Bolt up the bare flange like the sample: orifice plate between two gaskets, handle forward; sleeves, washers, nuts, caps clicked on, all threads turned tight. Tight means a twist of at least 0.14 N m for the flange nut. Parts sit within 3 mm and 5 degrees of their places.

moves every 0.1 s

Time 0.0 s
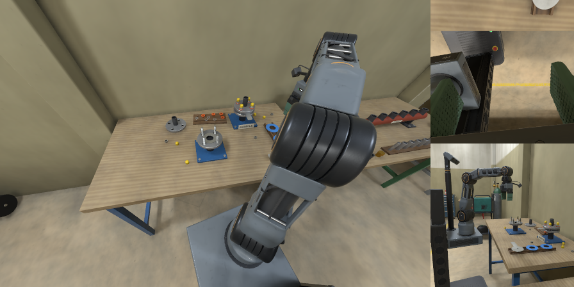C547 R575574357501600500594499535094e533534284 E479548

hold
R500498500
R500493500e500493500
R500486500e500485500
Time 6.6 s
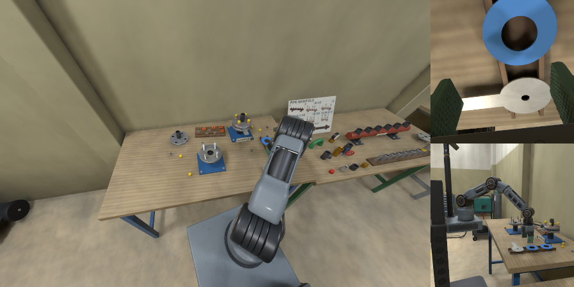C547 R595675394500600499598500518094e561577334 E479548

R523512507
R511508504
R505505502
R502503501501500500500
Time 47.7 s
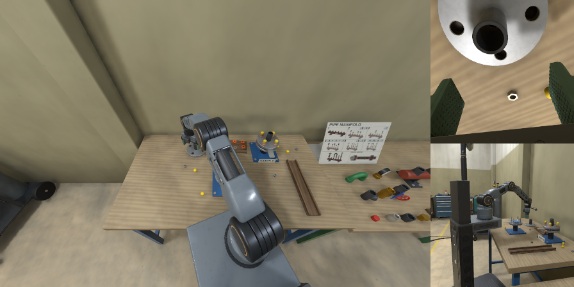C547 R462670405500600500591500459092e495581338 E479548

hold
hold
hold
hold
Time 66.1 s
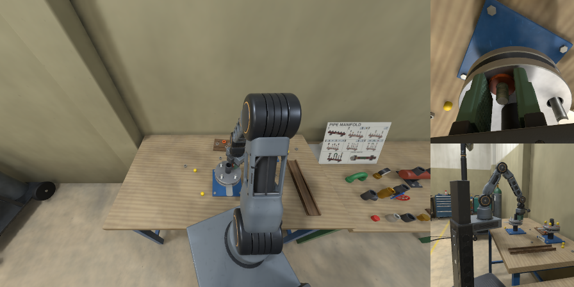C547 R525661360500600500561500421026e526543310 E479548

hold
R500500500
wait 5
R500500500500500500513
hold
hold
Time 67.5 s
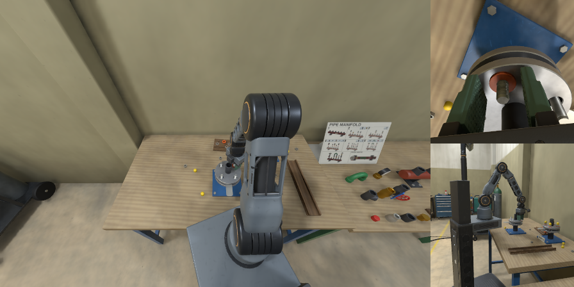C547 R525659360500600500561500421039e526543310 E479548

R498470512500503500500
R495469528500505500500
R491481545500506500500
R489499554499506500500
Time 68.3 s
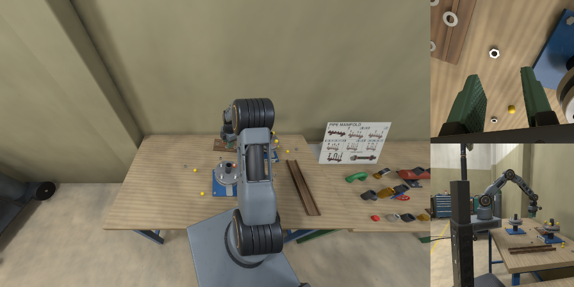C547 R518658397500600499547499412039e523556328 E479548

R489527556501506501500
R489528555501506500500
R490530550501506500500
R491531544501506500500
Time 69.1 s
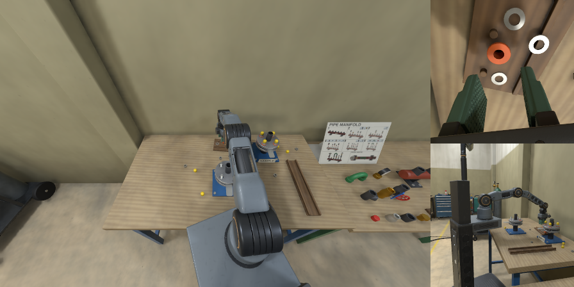C547 R512678427500600500535500406039e520595349 E479548

R500505501
hold
hold
R501501501
R506508502
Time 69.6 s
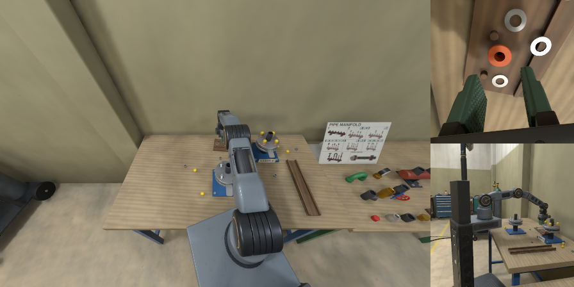C547 R512679427500600500534500406039e520597350 E479548

R510515503
R509518503
R505515502
R502511501
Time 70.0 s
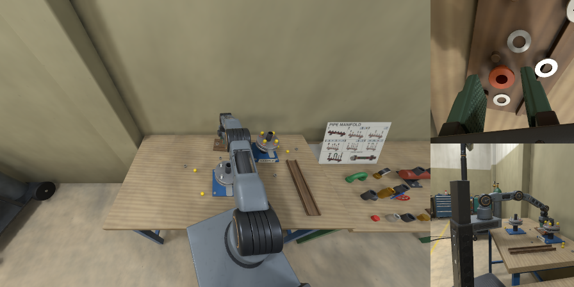C547 R515685428500600499534499406039e521603351 E479548

R500507500
R500503500
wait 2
R500500500500500500461
hold
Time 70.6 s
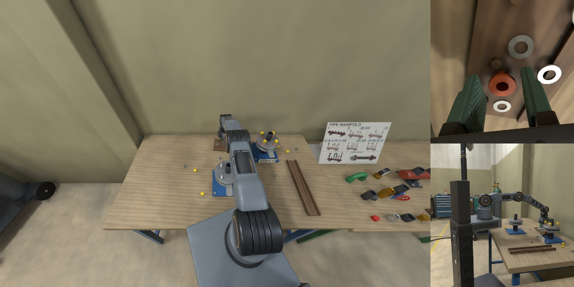C547 R515687428500600500534500406039e521604351 E479548

hold
hold
hold
hold
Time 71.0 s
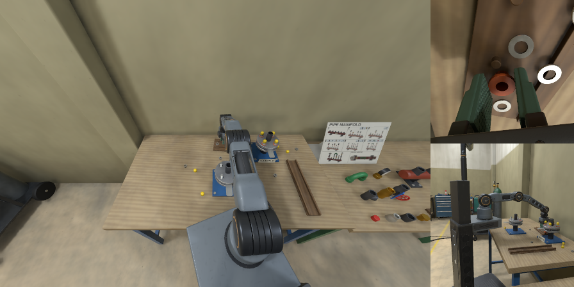C547 R515687428500600500534500406027e521604351 E479548

hold
hold
R500487500
R500474498500501500500
R498466484501508500500
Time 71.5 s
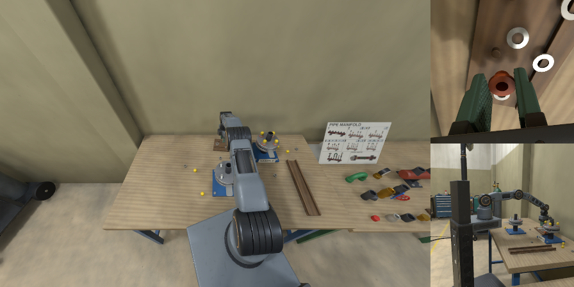C547 R515682428500600500534500406027e521600350 E479548

R496467467500515500500
R495468454500519500500
R494472448499522500500
R494473446499523500500
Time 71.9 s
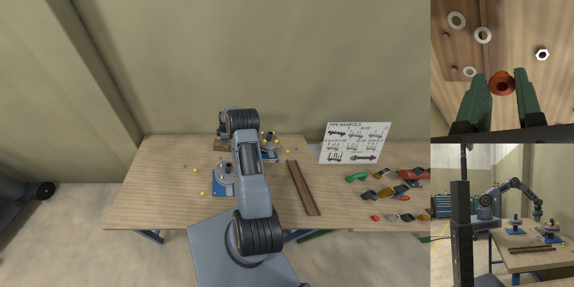C547 R513668408500600501504501400027e520572340 E479548

R494473445499523500500
R494473444499523500500
R494473445499523500500
R494473445499523500500
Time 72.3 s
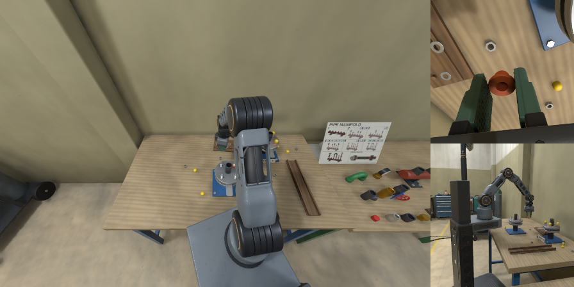C547 R510656385500600501471501404027e520553324 E479548

R494473445499522500500
R494476449499521500500
R495481454499519500500
R496491465499515500500
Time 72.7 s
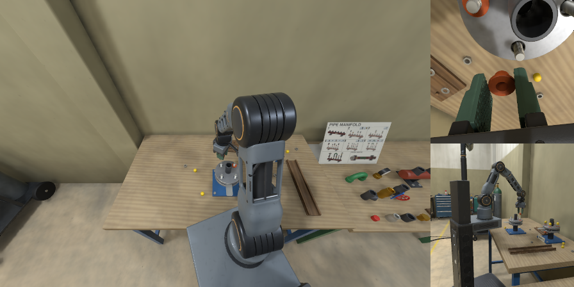C547 R508647364500600501445501416027e520540305 E479548

R497499478499510500500
R498504490499505500500
R499505497
R500503499500501500500
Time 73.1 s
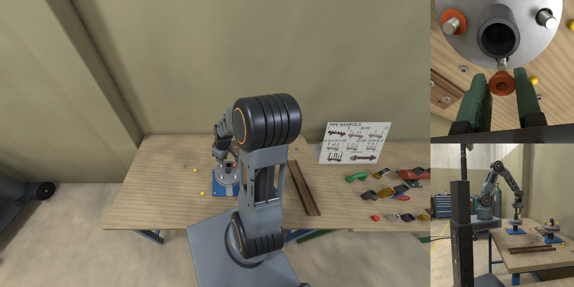C547 R507649360500600500440500420027e520539301 E479548

hold
hold
hold
R500502501
R500505501
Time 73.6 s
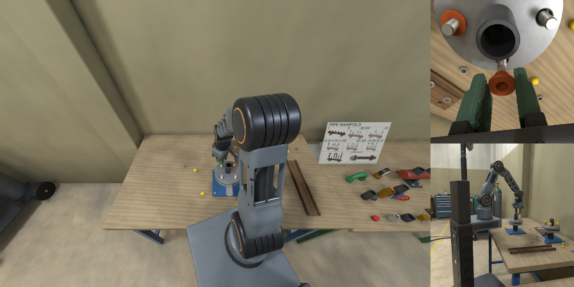C547 R507649360500600500439500421027e520539302 E479548

R500506501
R500506500
R500506500
R500506500
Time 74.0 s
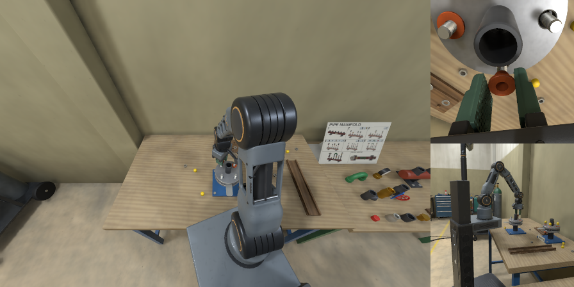C547 R507652360500600500439500421027e520540304 E479548

R500506500
R500505500
R500505500
R500506500
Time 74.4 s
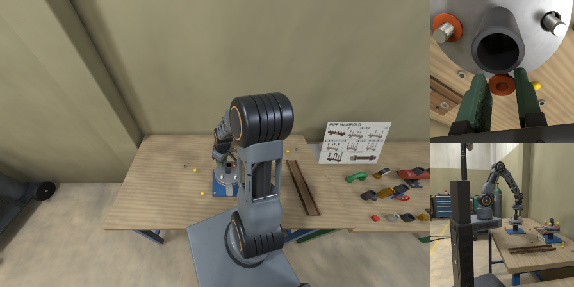C547 R507654360500600500439500421027e519541305 E479548

R500506500
R500506500
R500506500
R500506500
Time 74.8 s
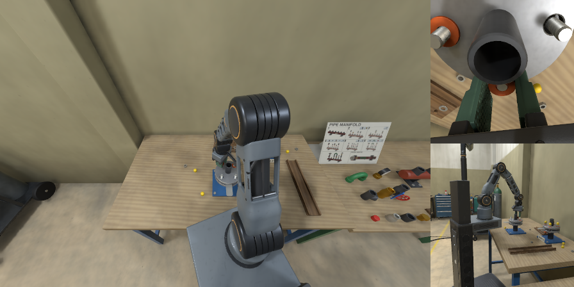C547 R507657360500600500439500421027e519542307 E479548

R500505500
R500505500
R500506500
R500506500
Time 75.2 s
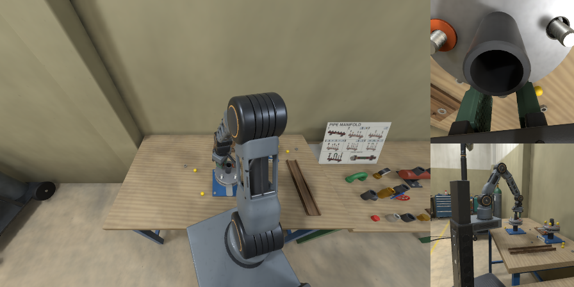C547 R507659360500600500439500421027e519543309 E479548

R500506500
R500506500
R500505500
hold
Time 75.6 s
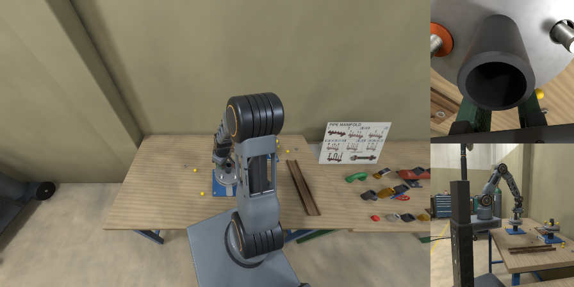C547 R507662360500600500439500421027e518544311 E479548

hold
R500500500500500500512
hold
hold
hold
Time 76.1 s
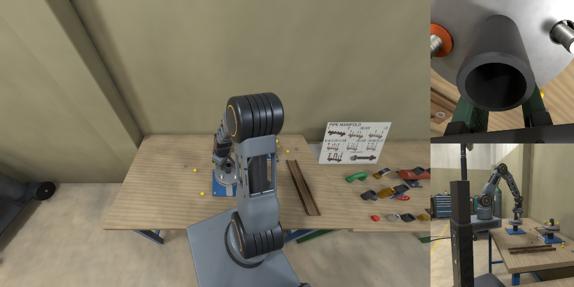C547 R507662360500600500439500421033e518544311 E479548

hold
hold
hold
R501490500
R502477502500502500500
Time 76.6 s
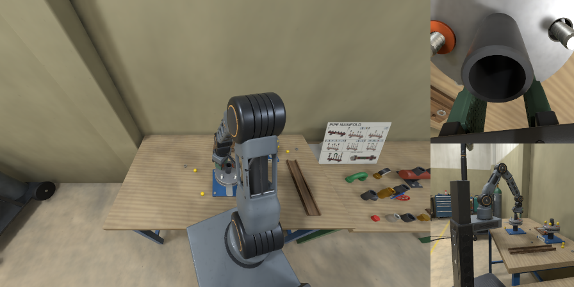C547 R507659360500600500439500421039e519543310 E479548

R508470512500504500500
R517471527500506500500
R526484541500507500500
R532503547499508500500
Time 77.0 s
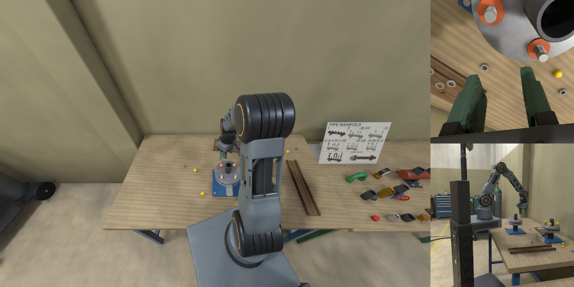C547 R515650373499600500432500427039e522542309 E479548

R533517549500508499500
R532524549500509499500
R532527548500509500500
R532528548501508500500
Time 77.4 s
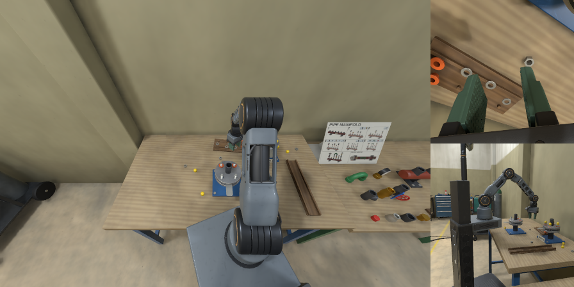C547 R529659393500600499423499436039e527554326 E479548

R532528548501508500500
R531528547501508500500
R530528545501508500500
R527528541501507499500
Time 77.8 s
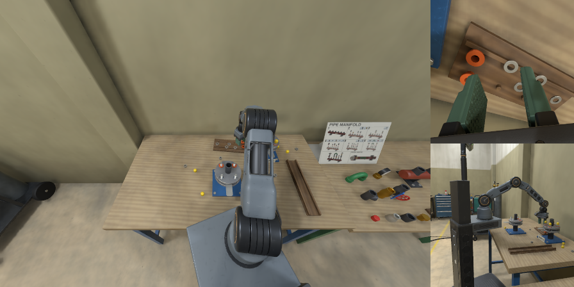C547 R542670412499600500416499445039e534572340 E479548

R520525530500506499500
R512520518500504500500
R505514509501502500500
R502509504
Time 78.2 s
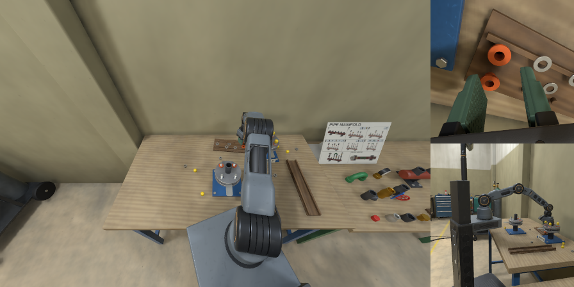C547 R547678419500600500414500450039e537586346 E479548

R500505502
hold
hold
R502508495
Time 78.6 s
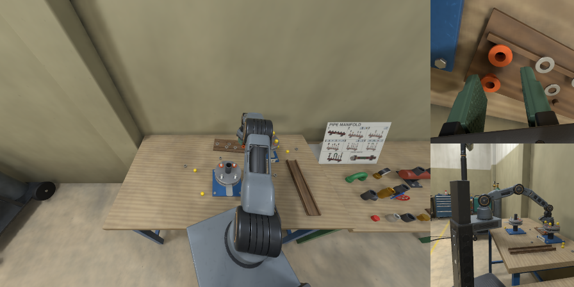C547 R547679419500600500414500450039e537587347 E479548

R505516491
R505518491
R503515494
R501512497
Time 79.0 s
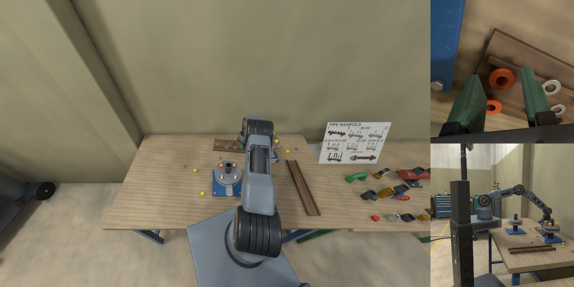C547 R549686416500600500414500450039e539589347 E479548

R501507499
R500503501500501500500
hold
R500500500
hold
R500500500500500500461
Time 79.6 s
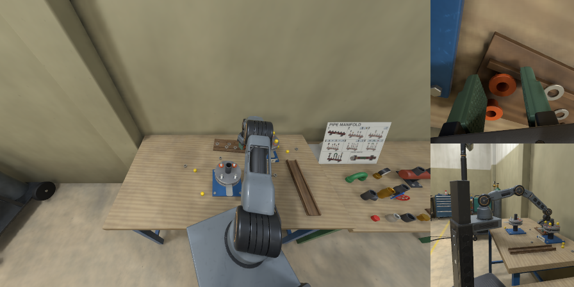C547 R549687416500600500413500450039e539590347 E479548

R500500500
hold
hold
hold
hold
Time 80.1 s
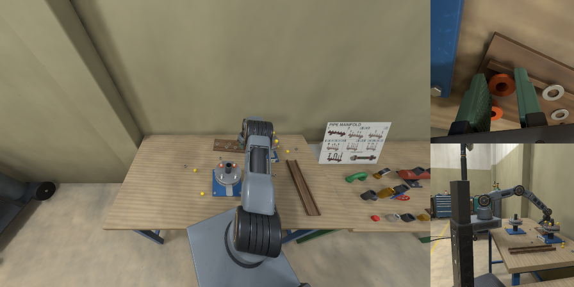C547 R549687416500600500413500450027e539590347 E479548

hold
hold
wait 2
R500486500
R499472497
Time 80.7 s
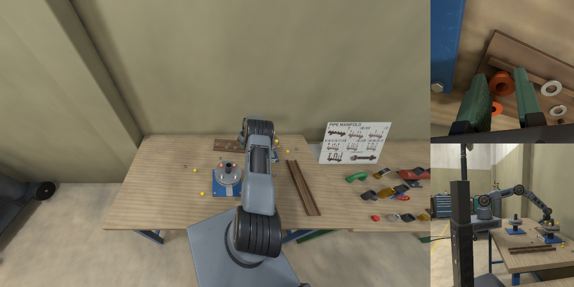C547 R549686416500600500413500450027e539589347 E479548

R494465481
R488467463
R484466453
R483466450
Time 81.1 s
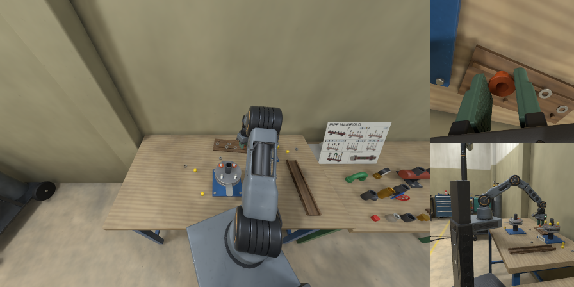C547 R544669401500600501413500450027e536569338 E479548

R483466449
R483466448
R483466448
R483466449
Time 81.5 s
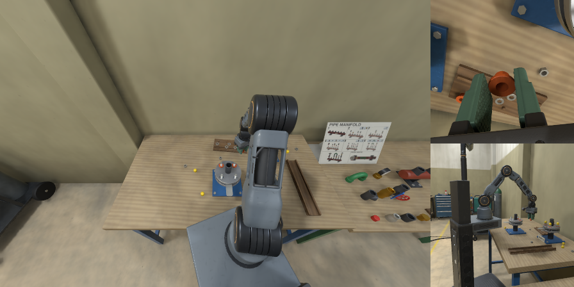C547 R537655379500600501413500450027e532549320 E479548

R484466449
R484467448
R482470447
R482476447
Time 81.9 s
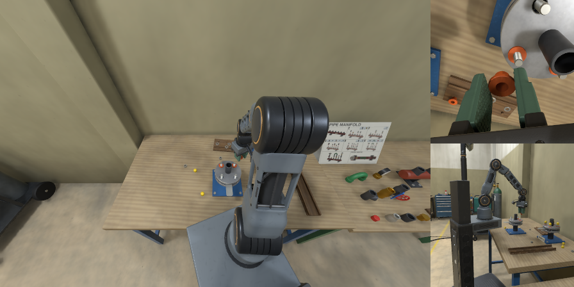C547 R530642357500600501413500450027e528537297 E479548

R484493450
R487509457
R491518474
R496518489
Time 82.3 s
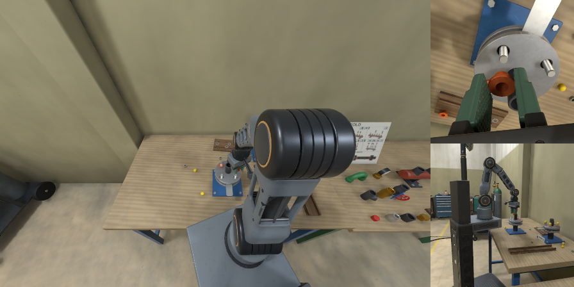C547 R525646342500600500413500450027e526534284 E479548

R499514498
R500508500
R500503500
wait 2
R500501500
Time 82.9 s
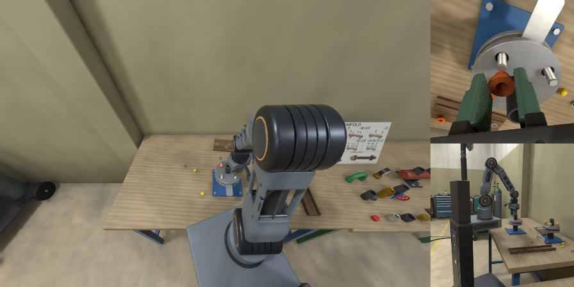C547 R525649342500600500413500450027e526535287 E479548

R500504500
R500506500
R500506500
R500505500
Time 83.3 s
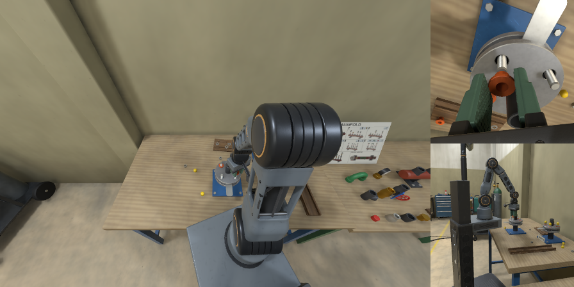C547 R525651342500600500413500450027e526535289 E479548

R500505500
R500506500
R500506500
R500506500
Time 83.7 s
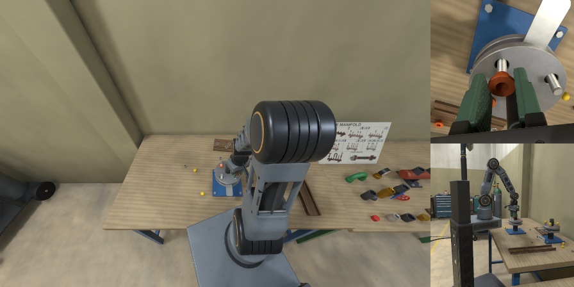C547 R525653342500600500413500450027e526536292 E479548

R500506500
R501506500
R501506500
R500506500
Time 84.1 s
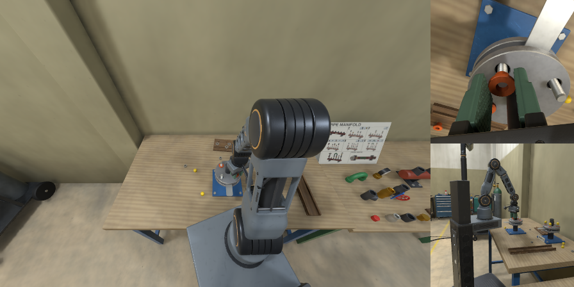C547 R525656342500600500413500450027e526536294 E479548

R500505500
R500506500
R500506500
R500506500
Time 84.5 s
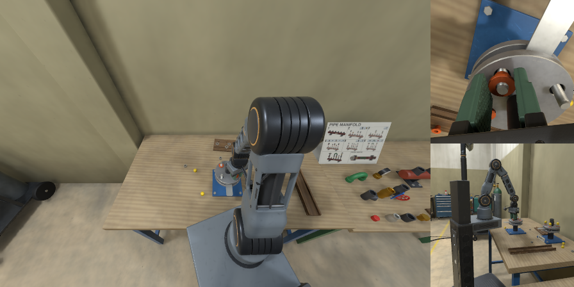C547 R525658342500600500413500450027e526537297 E479548

R500505500
R500506500
R500506500
R500506500
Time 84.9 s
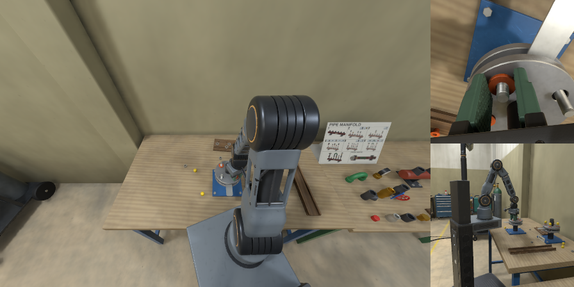C547 R525661342500600500413500450027e526538299 E479548

R500504500
R500502500
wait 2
R500500500500500500512
hold
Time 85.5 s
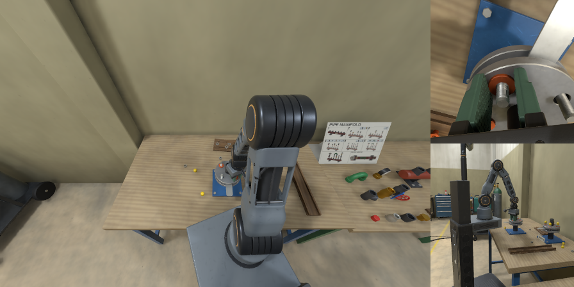C547 R525662342500600500413500450027e526538301 E479548

hold
hold
hold
hold
